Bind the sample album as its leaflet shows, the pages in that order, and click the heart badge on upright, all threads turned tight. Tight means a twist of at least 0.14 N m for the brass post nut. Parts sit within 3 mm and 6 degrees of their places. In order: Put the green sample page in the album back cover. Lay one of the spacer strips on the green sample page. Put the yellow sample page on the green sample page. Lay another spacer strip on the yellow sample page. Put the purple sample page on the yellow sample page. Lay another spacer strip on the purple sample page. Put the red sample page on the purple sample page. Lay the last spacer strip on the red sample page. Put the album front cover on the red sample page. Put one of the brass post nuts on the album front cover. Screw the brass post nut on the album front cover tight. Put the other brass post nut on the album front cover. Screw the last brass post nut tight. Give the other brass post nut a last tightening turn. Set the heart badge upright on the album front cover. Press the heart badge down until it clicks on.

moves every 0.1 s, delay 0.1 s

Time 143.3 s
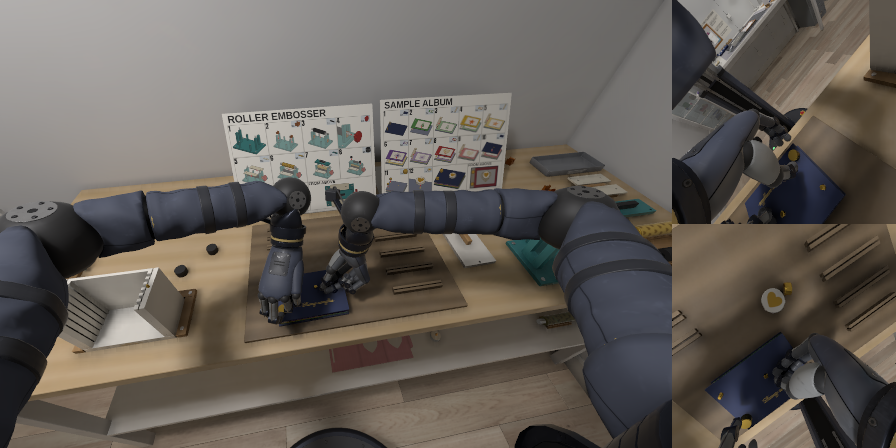C546 R495633330436569467561572532000t516541624i524550625m505546622r491541561l479540555e587570320 L471628318499600500517500598034t515478624i524429626m506429625r490459566l479460559e415562303 E490546

hold
hold
R502496500 L504500505500490500500e500500500
R506490502 L509499511500478500500e500501500
R520481509t500501499i499500500m500504502r499500501l500500501 L514499517500467499500e496502498
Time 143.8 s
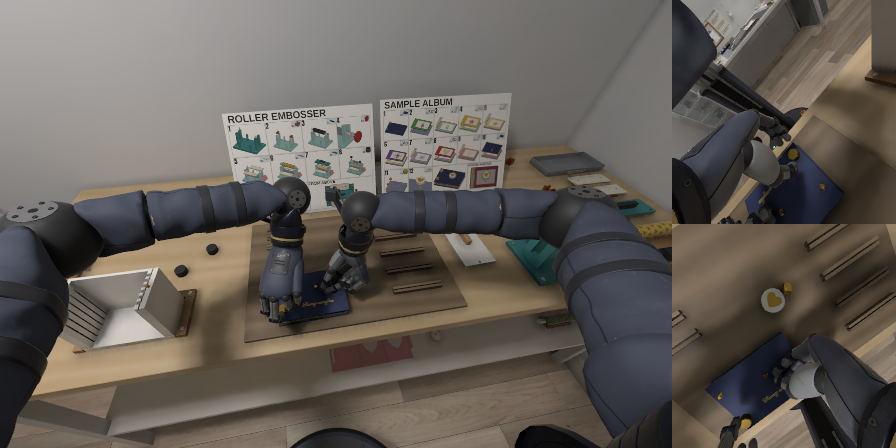C546 R495632330436569467562572532000t516541624i524550625m505548623r491541561l479540555e588569320 L473628319499600500507500600034t515478624i524429626m506429625r490460566l479460559e415563303 E490546

R535475516500499500500t500498500i500502500m501505502r499500502l500499503 L517499520500459499500e495504498
R546473521t500496500i500504500m501506501l500499504 L518498522500456500500e490504495
R551473523i500504500r500500502l500499504 L518498523500455500500e489502495
R554473524r500500502l500500502 L518498523500455499500
